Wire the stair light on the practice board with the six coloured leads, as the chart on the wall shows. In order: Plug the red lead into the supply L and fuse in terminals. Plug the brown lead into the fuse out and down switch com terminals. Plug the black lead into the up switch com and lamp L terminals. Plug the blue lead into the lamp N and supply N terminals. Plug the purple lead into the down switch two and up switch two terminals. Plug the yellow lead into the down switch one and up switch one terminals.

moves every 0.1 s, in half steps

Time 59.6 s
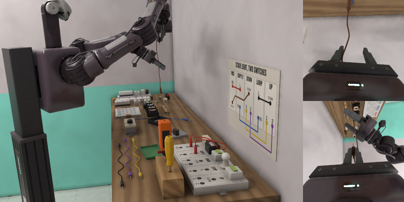C513 R511519686490567573401500486010e492505572 L517560696578562496504501600054e389525712

L485536522492500510462
L474544512487502516500
L469548501484502520500
L469550497486500519500
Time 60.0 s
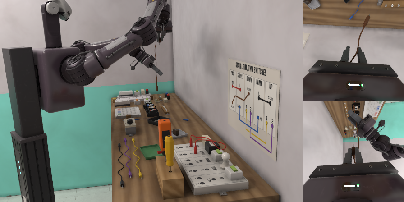C513 R511519686490567573401500486010e492505572 L512571698570570489504511599024e389528713

L479550497492500513500e506508498
L489548498497500507500e506510498
L496544498499500503500
L498540497
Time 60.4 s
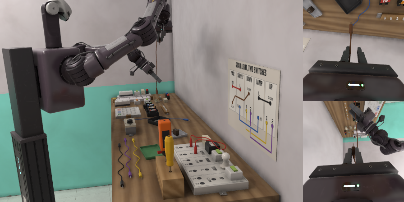C513 R511519686490567573401500486010e491505572 L510581698567573487504514599024e389531713

L499524498
L497512499
hold
hold
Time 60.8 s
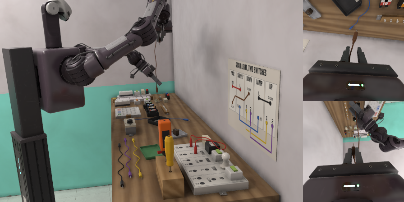C513 R511519686490567573401500486010e491505572 L510584698567573487504514599024e389533714

hold
hold
hold
hold
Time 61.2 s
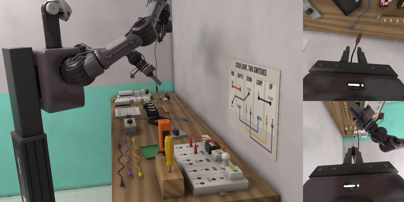C513 R511519686490567573401500486010e491505572 L510584698567573487504514599024e389532714

hold
hold
hold
hold
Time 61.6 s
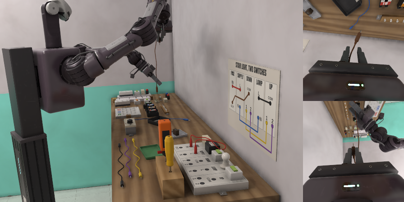C513 R511519686490567573401500486010e491505572 L510584698567573487504514599024e389532714

hold
hold
hold
hold
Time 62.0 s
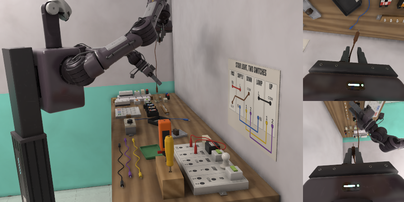C513 R511519686490567573401500486010e491505572 L510584698567573487504514599024e389532714

hold
L495502496
L491508494
L483518489499500503500
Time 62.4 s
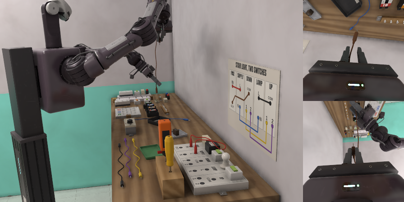C513 R511519686490567573401500486010e491505572 L509585697567574487504514599024e388533714

L480526487
L481532489499500503500
L486530493
L492520496
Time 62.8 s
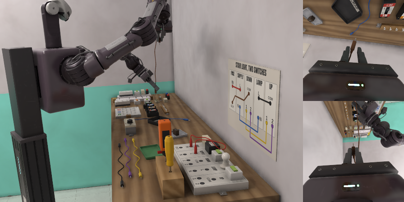C513 R511519686490567573401500486010e491505572 L506591695565575487503514599024e386536715

L496510498
hold
hold
L498498497500500500476
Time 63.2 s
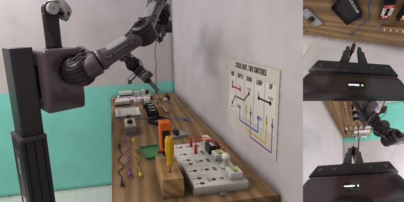C513 R511519686490567573401500486010e491505572 L506593695565575487503514599024e386537715

hold
hold
hold
hold
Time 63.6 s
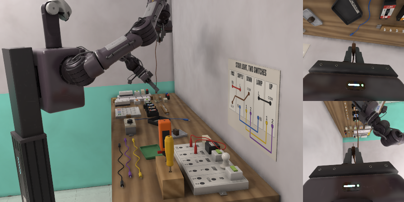C513 R511519686490567573401500486010e491505572 L506593695565575487503514599011e386537715

L497498499
hold
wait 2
B498498499
B493492495
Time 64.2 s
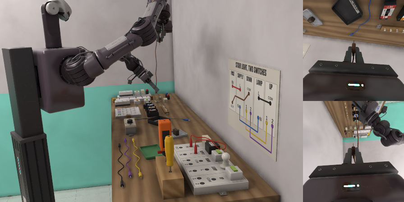C513 R511519686490567573401500486010e491505572 L506593695565575487504515599010e386537715

B485483489
B477475483
B470468478
B465462474
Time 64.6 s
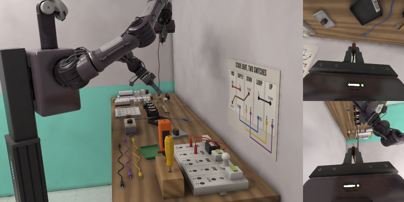C513 R515519661494567574400500492010e489505552 L510593671564575483509514599010e391536701

B460457471
B457454469
B456453468
B456453468
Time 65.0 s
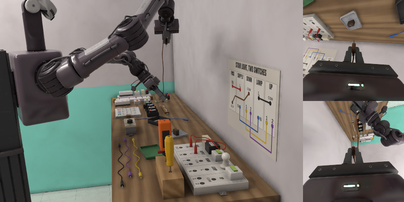C513 R518519625500567574400500500010e482505515 L514593636563575478517514597010e398537672

B458455469
B461458471
B465463474
B471469478
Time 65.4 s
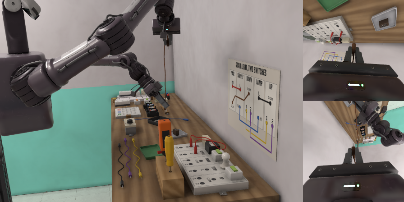C513 R517519583508567574400500510010e472505481 L515593593560575472527514595010e403537645

B478476483
B485483489
B493492495
hold
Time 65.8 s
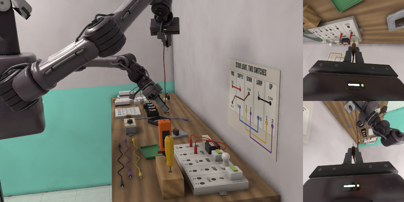C513 R516519571510567574401500513010e467505468 L514593581559575470530514595010e404537633

hold
hold
hold
R493494490
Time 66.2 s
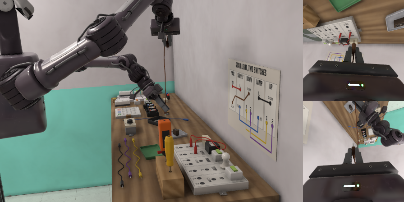C513 R516519572510567573401500513010e468505468 L514593583559575470530515594010e404537634

hold
hold
hold
hold
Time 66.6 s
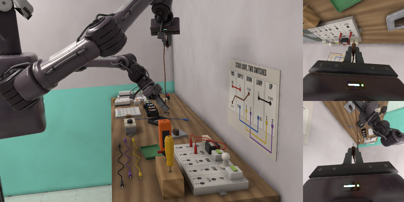C513 R516519572510567574401500513010e467505467 L514593582559575470530514594010e404537633

L497498499
hold
R497502492
R500510488 L498498497
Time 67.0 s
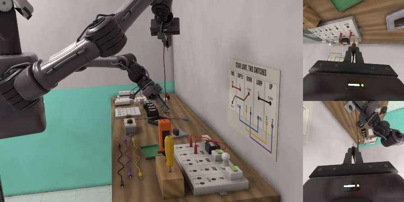C513 R516519571510567574401500513010e468505467 L514593582559575470530514594010e404537633

R506534477501498504500 L499502491502500503500
R514560460498496508500 L499504484502498506500
R522582442499494510500 L501506480503498508500
R526594435498494511500 L502508477506498508500
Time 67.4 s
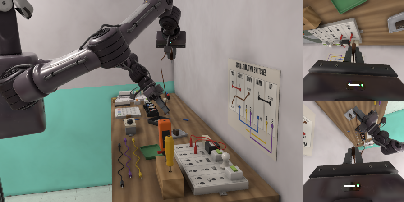C513 R521534562503568573401494510010e470513460 L514594579556578472528514595010e407536631

R525598433498492511500 L501506476506498508500
R523598432498492511500 L499506477504498509500
R521598434498494511500 L497506478503498508500
R524598434495494511500e504528488 L497508478503496508500
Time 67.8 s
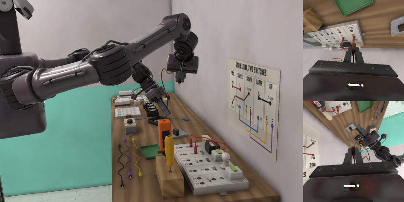C513 R526556547493569572401486505010e472523452 L515596574551582475525513596010e412535626

R525598436495494511500e504522495 L498508479504496509500
R525596436498494511500 L500506478504498509500
R524598434496494512500 L497506478504498509500
R524598434495494511500 L498506479503498508500
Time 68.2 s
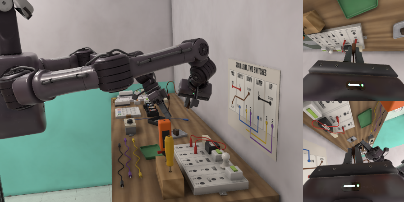C513 R533578532484570570403477500010e473528451 L515598569546586479522512597010e417534620

R523598437497494509500 L500508481503498508500
R521598441497494509500 L500510481503498508500
R518590455496496508500 L505518482504498507500
R515580471496496505500 L510528486503498505500
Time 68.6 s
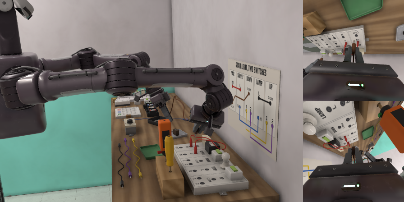C513 R538599521476570567405470497010e476534463 L517602565541589482520511597010e422533613

R507570493499498498500 L515542490502498499500
R503564512502500489500 L523552495502500489500
R504564524505500478500 L531558496503500476500e502536499
R504564528504500466500e494546447 L537558497503500465500
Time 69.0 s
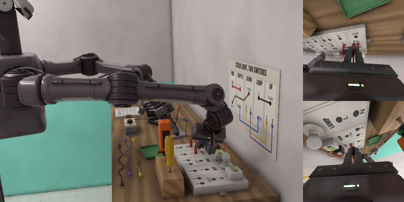C513 R541615524483571568402481495010e476543466 L523614563551585484521506598010e424539611

R505552523503502465500e490544434 L529548497505500463500
R505534516505502471500 L521536498505500471500
R500522512502502482500 L512522500502500482500
R498510508 L506512501499500491500
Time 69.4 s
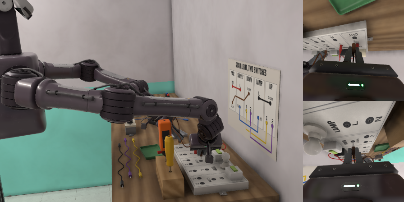C513 R542622527497572570400499496010e474550453 L528621563565574486522500598010e422547613

R496502505501500497500
hold
hold
hold
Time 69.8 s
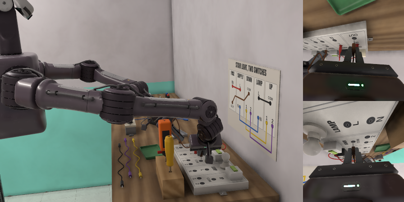C513 R543622527497572570400500496010e473551453 L528621563566574485521500598010e421547613

hold
hold
R494496502
hold
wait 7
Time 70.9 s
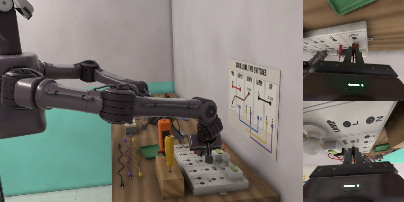C513 R542622527497572570400500496010e473551453 L528621563566574485521500598010e421547613

Le501520494
Le494542499
Le492554498
Le489558495
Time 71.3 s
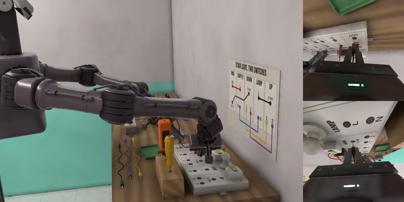C513 R542622527497572570400500496010e473551453 L528621563566574485521500598010e420554614

Le489556491
Le488558486
Le489556483
Le491552479
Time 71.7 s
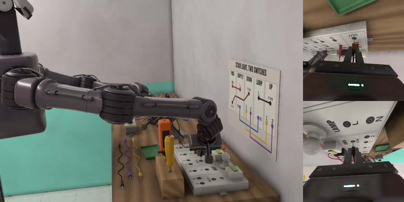C513 R542622527497572570400500496010e473551453 L528621563566574485522500598010e417567613

Le489550476
Le489550472
L497498499e489548469
Le490546466
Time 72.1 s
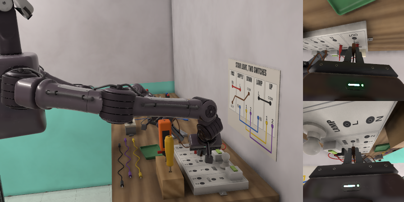C513 R542622527497572570400500496010e473551453 L528621563566574485522500598010e413578608

Le490544463
Le488540460
Le489538457
L498498501502500499500e490534456
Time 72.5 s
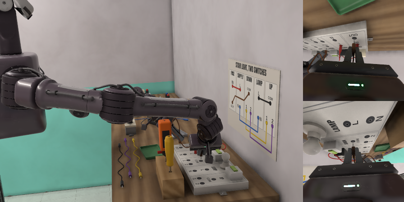C513 R542622527497572570400500496010e473551453 L528621563566574485522501598010e410588600

Le490532456
R496494501 L496494501
R494486502 L496486501
R491470501499500503500 L495468503498500501500
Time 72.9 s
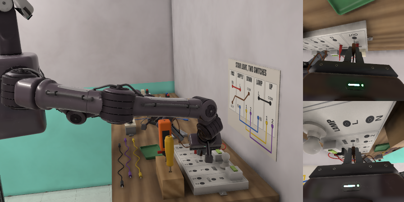C513 R542621527497572570400500496010e473550452 L528621563566574486522500598010e408592594

R486452500500502507500 L492452510497500507500
R481436500498506518500 L485438529496500519500
R480430499495512532500 L480434549495500532500
R478440500490514543500 L477442563493500543500e577404468
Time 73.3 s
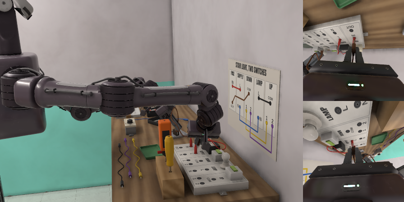C513 R540609527491572569401486501010e474544453 L526608569556582484521505598010e416585590

R479452502489516548500e514454601 L474454570493500548500e577378478
R483464504488518547500e507460605 L473468556494502549500e563374497
R487478499485518546500e501480595 L476482540496500548500e543380510
R487486499485514539500e498500573 L477490523497500543500e524402515
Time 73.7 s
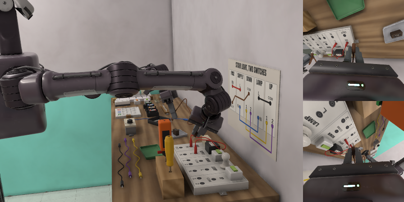C513 R538602527473572564413453517010e476536473 L522602582523595479517517597010e429560588

R486492497489510527500e498512547 L481494510498500530500e513432513
R488498496494506516500 L487498494498500518500e507458503
R491500497498502508500 L492498477e504482492
R492502498499502503500 L497498456501500502500
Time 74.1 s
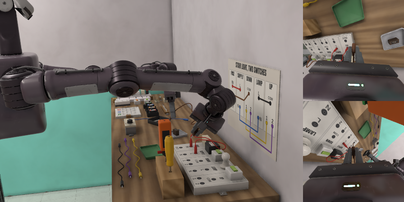C513 R537601526466571562422442524010e476537478 L520602582508597477514521597010e431551588

R493500500 L502498434
L503498424
R493502500 L501502430499500498500
R497510502503498491500 L503510450499502491500e500510481
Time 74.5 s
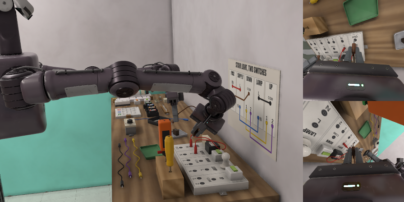C513 R537601526466571562422442524010e476538478 L523602566507597478514521597010e432551581

R501522504509494477500 L503522476496508476500e495542496
R502530503511492466500 L504528492496512464500e483570511
R501536502509490463500e502522448 L504530499498514461500e474582519
R503534501511488462500e499526419 L504528502500514460500e467584529
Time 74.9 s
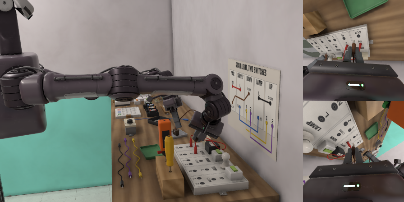C513 R539608527478573565410459515010e476541470 L525608563528593476526517595010e428565582

R504532502511488459500e492536412 L504530499500514460500e456584539
R508538502510488453500e487546418 L507536500501516454500e438592541
R511544502507488450500e482548433 L508542502503516450500e427592541
R508540504505492463500 L506538501504510462500e442562531
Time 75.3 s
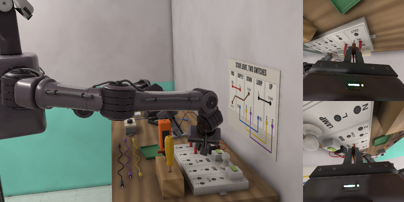C513 R541617527496572569400491504010e473549451 L527617562554579472541505591010e415586590

R505530504502496482500 L504530502503506479500
R501518502500498493500 L502516503501502490500
R500510500501500497500 L499510503
R496502501
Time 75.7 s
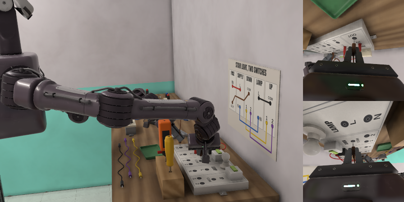C513 R543622527502571570400500502010e472552449 L528622562561574471543499590010e410591593

hold
L497496502
hold
hold
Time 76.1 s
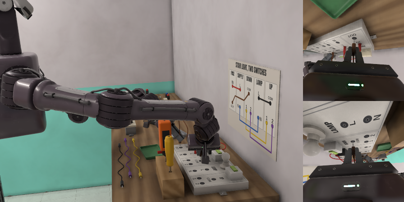C513 R542622527502571570400500502010e472552448 L528622562561574471543499590010e410590593

hold
hold
L497496502
hold
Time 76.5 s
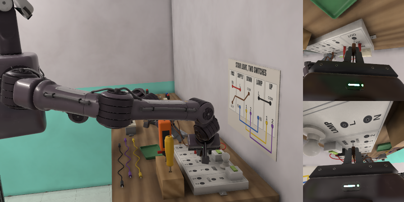C513 R542622527502571570400500502010e472552449 L528621563561574471543499590010e410590593

hold
hold
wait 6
R497500502 L499502498499500503500
R497504502 L501506497501500504500
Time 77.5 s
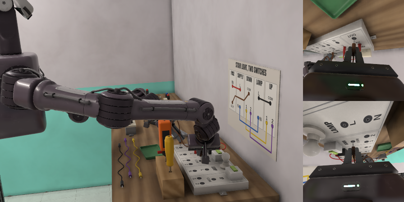C513 R542622527502571570400500502010e472552449 L528622563561574471543500590010e411590593

R497506502 L501508497502500503500
R496506501 L498508501
R496506501 L497506502
R496506501 L496506501
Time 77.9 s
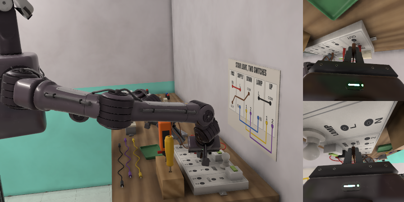C513 R542625527502571570400500502010e472553449 L529624562559575472543500590010e412589592

L496504501
hold
hold
R496500501 L497502502
R496502501 L497504502
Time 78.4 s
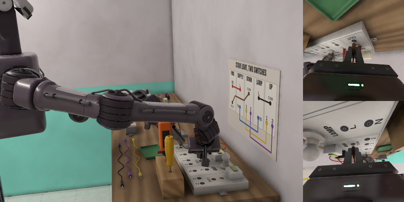C513 R542625527502571570400500502010e472554450 L529624562560575472543500590010e411590592

R497506499497500499500 L497506502
R497510499 L497510502
R499512498 L495514503
R498514497 L495516503
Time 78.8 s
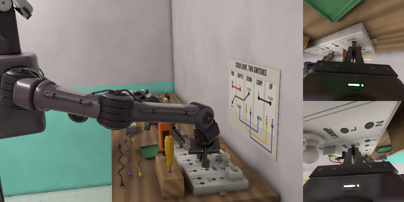C513 R542626527501571570400500502010e472554451 L529625562560575472543500590010e411590592

R499514496 L495516503
R499518496 L493520504
R499522496 L494524506
R500524493 L494528506501500504500
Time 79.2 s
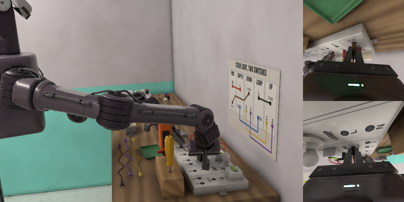C513 R542628527501570571400500502010e472555452 L529626562561574471543500590010e411590592

R500524493 L493530507
R502528492 L493530507
R502532492 L493534507
R502538489 L491538508
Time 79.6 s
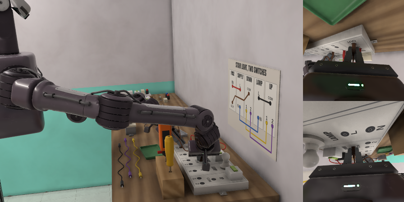C513 R542628527501569572400501501010e473555453 L529627562562573471543499590010e411590592

R502542489 L492542510
R504504502498500501500 L504504502501500502500
hold
hold
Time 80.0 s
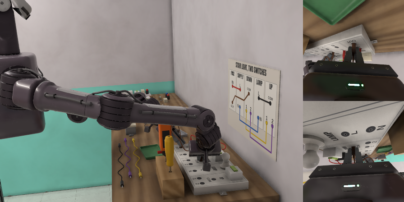C513 R543628527500569572400499501010e473555453 L529627562561574471544500590010e411590592

hold
hold
hold
R501500502 L501500502
R501498502501502497510 L501496502499500498510
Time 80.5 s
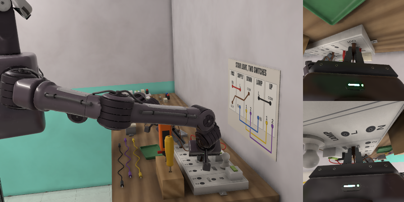C513 R543628527500570572400499501010e473555453 L529627562561574471544500590010e410590592

R501496502501502497509 L501496502499500498508
hold
hold
hold
